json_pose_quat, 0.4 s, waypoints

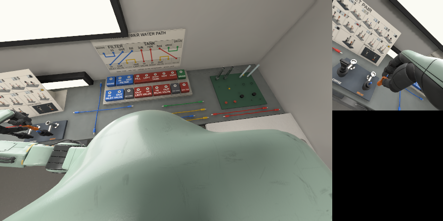R 471 598 1103, 3 -2 -100, 97 -23 3, 3, tips 19 44 148, 31 65 149, 8 67 149, -13 51 67. Base. Camera 86 -19 1641, 38 -14 -91, -34 -94 0
{"arm": {"position": [0.471, 0.598, 1.103], "rotation": [0.015, 0.783, 0.622, 0.005], "gripper": 0.003, "thumb": [0.019, 0.044, 0.148], "index": [0.031, 0.065, 0.149], "middle": [0.008, 0.067, 0.149], "ring": [-0.013, 0.051, 0.067]}, "base": [0.000, 0.000, 0.000]}

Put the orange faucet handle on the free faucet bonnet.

{"arm": {"position": [0.464, 0.625, 1.088], "rotation": [0.007, 0.781, 0.624, 0.007], "gripper": 0.000, "thumb": [0.022, 0.058, 0.144], "index": [0.029, 0.056, 0.146], "middle": [0.007, 0.061, 0.147], "ring": [-0.013, 0.050, 0.068]}, "base": [0.000, 0.000, -0.001]}
